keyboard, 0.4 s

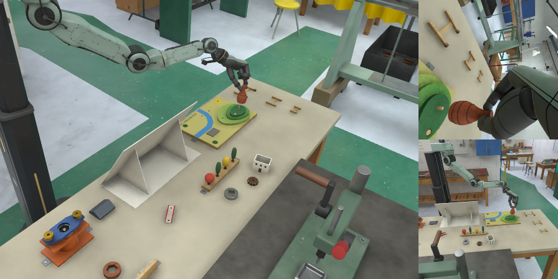R 236 937 1621, 41 77 -49, 77 -1 63, 5, tips 20 39 148, 22 72 150, 8 54 76, -13 52 67. Base. Camera 1121, 5 62 78, 100 -8 0

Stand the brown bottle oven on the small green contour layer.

> d2 f18 w6 x5
